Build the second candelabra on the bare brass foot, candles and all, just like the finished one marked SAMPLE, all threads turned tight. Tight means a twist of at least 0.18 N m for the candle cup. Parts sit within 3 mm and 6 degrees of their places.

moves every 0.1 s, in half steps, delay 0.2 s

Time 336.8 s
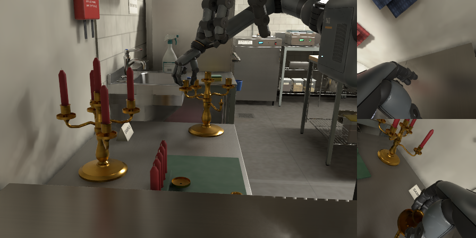C516 R509560585503600501409503458033t517522624i526572624m506572625r487540566e608478623 L525501386500600500585500552096t517513622i529394623m506393625r482393621e619502374

R500500500500424500500
R503500501499406498500
R500498500499396498500
R500500500499394498500
R500502500499398498500
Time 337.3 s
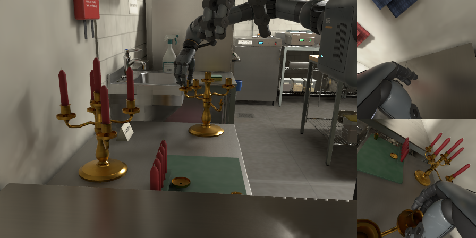C516 R508559585500600502466502406033t517522624i526572624m506572625r487540566e595488619 L525501386500600500585500552096t517513622i529394623m506393625r482393621e619502374

R500502500502406499500
R501500502502422499500
R501498502502440499500
R501500502504464498500
R499500503504486498500
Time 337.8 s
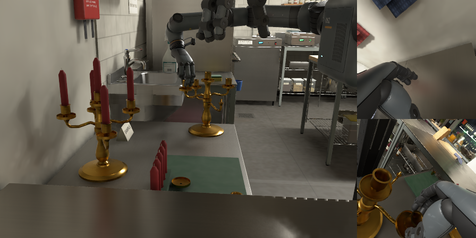C516 R508559584498600500543501410033t517522624i526572624m506572625r487540566e581495609 L525502386500600500585500552096t517513622i529394623m506393625r482393621e619502374

hold
R501500502
Rt500501500m500499500
Rt500505500i499495500m500495500
R503500501i499490500
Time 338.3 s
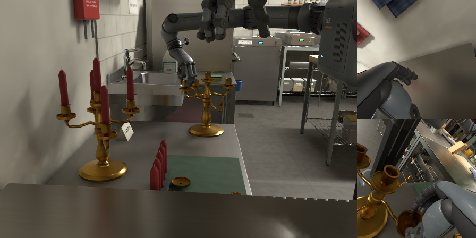C516 R508559585499600501557501418033t517522624i526572624m506572625r487540566e577496606 L525501386500600500585500552096t517513622i529394623m506393625r482393621e619502374

Rt500505500i499494500m500495500
Rt500504500i500496500m500495500
Rt500501500i500499500m500499500
Rt501507498i500497499m500497498r500500499
R500502500500518500500t501511497i500495499m500495498r500500497e509490509
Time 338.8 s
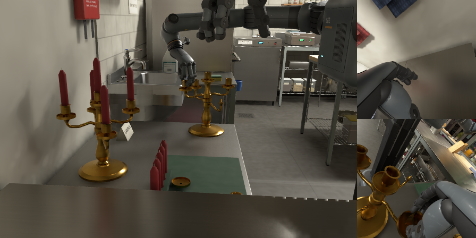C516 R509559585499600501557502418023t517526624i525565625m506566625r487540566e578496606 L525501386500600500585500552096t517513622i529394623m506393625r482393621e619502374

R500502500500544500500
R502500499500568500500i500495499r500500497
R501500497501586502500t501510497i500494498m500494498r500500497
R499500498501598502500t501511497e575472553
R500500500498602501500t501513497i499494499m500493498r500500497
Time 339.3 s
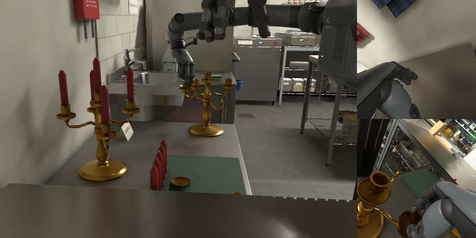C516 R509559585500600502522502402021t517528623i525564625m506566625r487541563e583493611 L525502386500600500585500552096t517513622i529394623m506393625r482393621e619502374

R500500500498600501500t501515496i499493498m500492497e574460536
R498500501501594502500r500501497
R498500501501584502500e551458514
R499500503499576503500t502514496r500501498
R499500503499568503500
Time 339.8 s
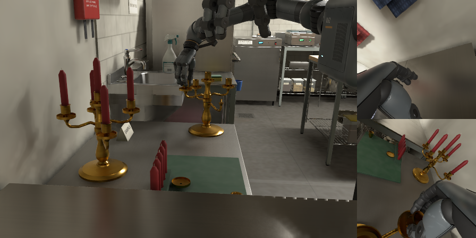C516 R509559584502600502431503427020t517528623i525564624m506566624r487541558e604482623 L525502386500600500585500552096t517513622i529394623m506393625r482393621e619502374

R498500501501566502500
R501500502500566500500 L499498503
R501500502501568502500
R498500501501574502500e496504500 L502500499
R500500500500586500500
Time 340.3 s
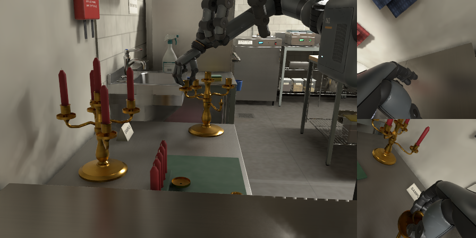C516 R508559584502600500402502482020t517529623i525564624m506566624r487542557e609481624 L525501386500600500585500552096t517513622i529394623m506393625r482393621e619502374

R499500503502598499500
R499500503502604499500
R501500502502606499500e430508468
R501500502502604499500
R502500504502606499500
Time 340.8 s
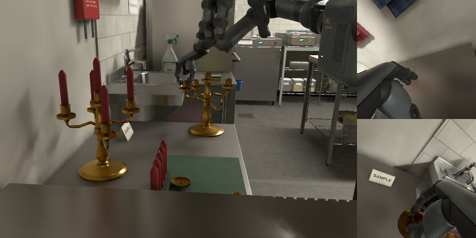C516 R508560584502600497425503566020t517529623i525564624m506566624r487542557e598484620 L525502386500600500585500552096t517513622i529394623m506393625r482393621e619502374

R502500504502606499500
R503500503502604499500e432514448
R503500501501598497500
R503500501501588497500
R504498500500572500500
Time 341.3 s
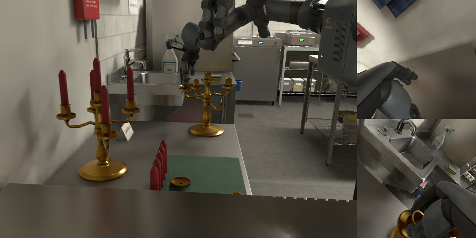C516 R507560584499600497512503599020t518528623i525564624m506566624r487542557e580488607 L525502386500600500585500552096t517513622i529394623m506393625r482393621e619502374

R504498500500550500500e477498473 L503498501
R504498500500526500500t499514497i499492498r500501499
R504498498
hold
hold
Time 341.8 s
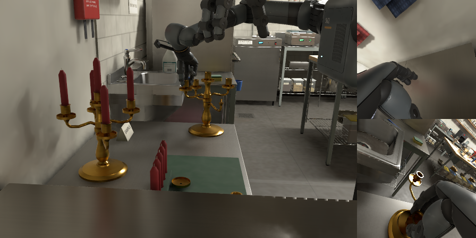C516 R507560585499600498550503586020t517528623i525564624m506565624r486542556e574489602 L525502386500600500585500552096t517513622i529394623m506393625r482393621e619502374

Rt500510497i500495498m500495498
R504500498500492500500t500503500i500499500m500499500
R504500498500472500500t500499500i500501500m500501500
R504500498500448500500t500499500i500501500m500501500
R502500499500424500500t499498500i500502500m500502500
R500500500500406500500t500498500i500502500m500503500e546476543
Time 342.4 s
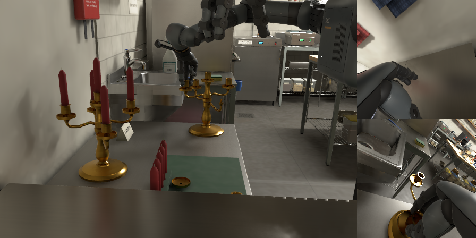C516 R508560585499600498538502592023t518526624i525565625m506566624r486543556e576488604 L525502386500600500585500552096t517513622i529394623m506393625r482393621e619502374

R500498500500396500500t500495500i501506500m500505500r500499502
R501498497498396501500r500498506
R503500497498396501500t499498500r500497507
R502500499500392500500r500498506
R502498499500392500500r500500505e577482539
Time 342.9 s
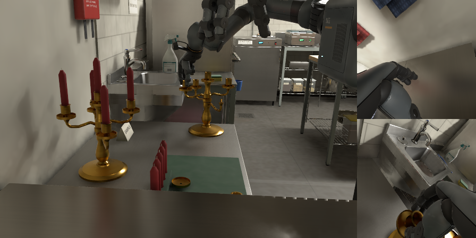C516 R508560584501600498454503589034t517521624i526571625m506572624r487541560e592484616 L525501386500600500585500552096t517513622i529394623m506393625r482393621e619502374

R504498498498392501500
R504498498498392501500
R503498501498396501500r500500501e543482513
R501498502499410503500
R498496501497428503500
